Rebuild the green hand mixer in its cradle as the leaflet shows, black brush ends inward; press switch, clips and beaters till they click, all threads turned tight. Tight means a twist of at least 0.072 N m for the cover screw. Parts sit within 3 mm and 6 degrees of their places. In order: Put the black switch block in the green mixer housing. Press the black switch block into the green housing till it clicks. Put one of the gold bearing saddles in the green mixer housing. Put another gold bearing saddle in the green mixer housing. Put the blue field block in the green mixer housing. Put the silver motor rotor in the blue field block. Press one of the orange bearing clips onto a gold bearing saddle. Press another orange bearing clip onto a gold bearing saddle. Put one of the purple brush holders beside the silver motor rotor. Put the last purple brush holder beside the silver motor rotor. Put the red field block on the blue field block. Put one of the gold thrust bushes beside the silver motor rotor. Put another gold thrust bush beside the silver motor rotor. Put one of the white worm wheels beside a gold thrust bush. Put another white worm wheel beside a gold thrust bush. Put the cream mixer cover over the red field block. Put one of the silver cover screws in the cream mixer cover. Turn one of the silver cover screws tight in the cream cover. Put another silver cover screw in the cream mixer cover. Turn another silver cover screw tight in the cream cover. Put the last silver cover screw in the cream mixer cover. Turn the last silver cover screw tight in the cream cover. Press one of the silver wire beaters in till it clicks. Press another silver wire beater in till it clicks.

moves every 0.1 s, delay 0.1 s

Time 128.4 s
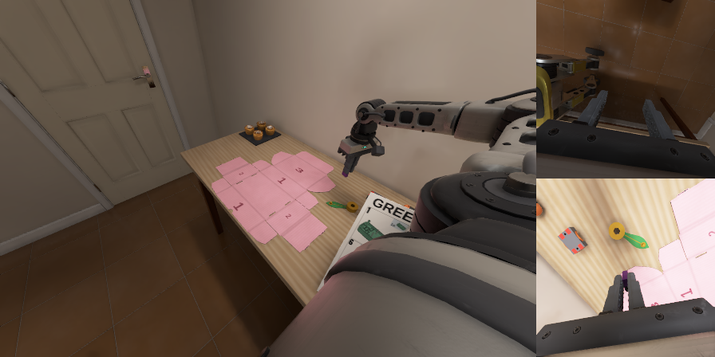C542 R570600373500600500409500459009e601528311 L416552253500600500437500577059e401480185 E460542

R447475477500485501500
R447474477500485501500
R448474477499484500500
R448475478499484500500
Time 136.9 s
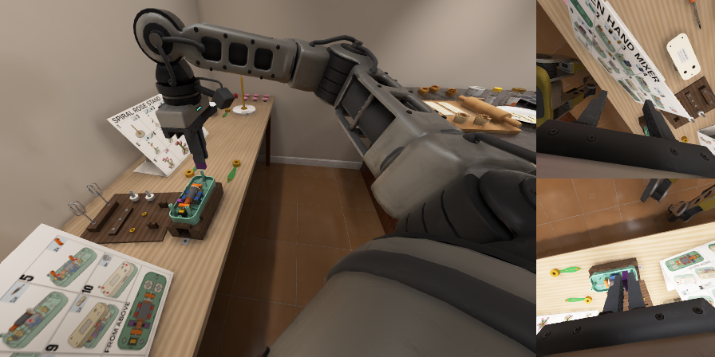C542 R461560334500600500489500401009e533517339 L416552253500600500437500577059e401479185 E460542

R465542517
R465543517501501501500
R468543516501502501500
R479544511
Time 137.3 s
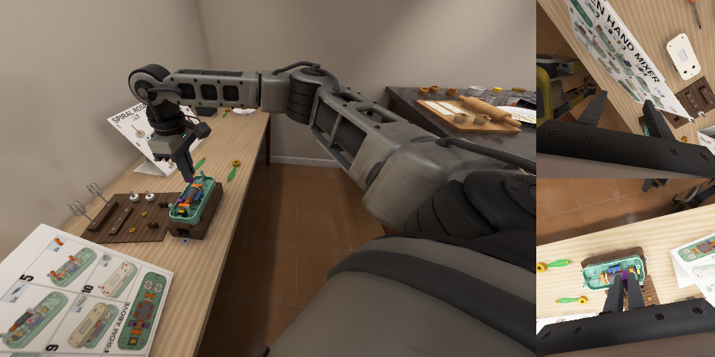C542 R447578341501600500488500401009e520525338 L416552253500600500437500577059e401479185 E460542

R489543505
R497537502
R499527500
R500514500
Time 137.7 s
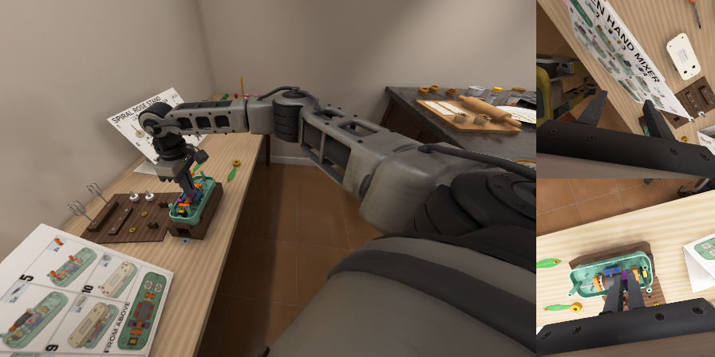C542 R442595343500600500487500401009e514534335 L416552253500600500437500577059e401479185 E460542

R500505500
hold
hold
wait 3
R501499500
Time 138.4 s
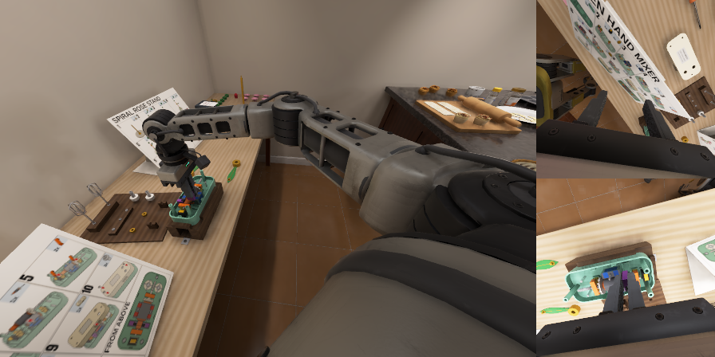C542 R442598343500600500487500401009e514536335 L416552253500600500437500577059e401479185 E460542

hold
hold
hold
R500505499499500501500
R499510499498500501500
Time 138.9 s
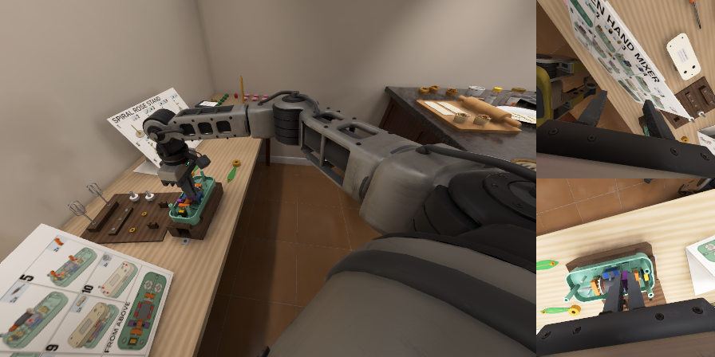C542 R443598343500600500487500401009e514536335 L416552253500600500437500577059e401479185 E460542

R500512500
R499511500
R500514500
R500516500
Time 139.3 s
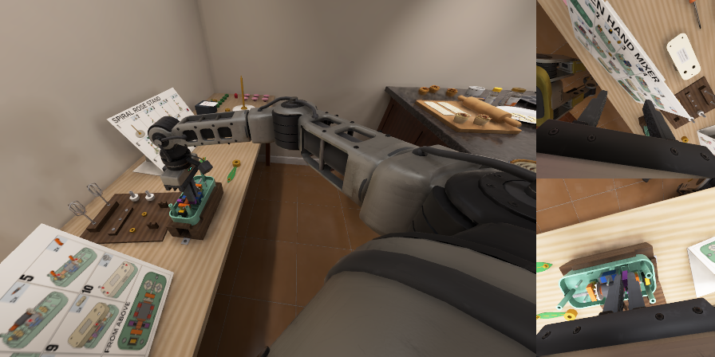C542 R442603343499600498487498401009e514538335 L416552253500600500437500577059e401479185 E460542

R500515500
R500511500
R500506500
R500502500
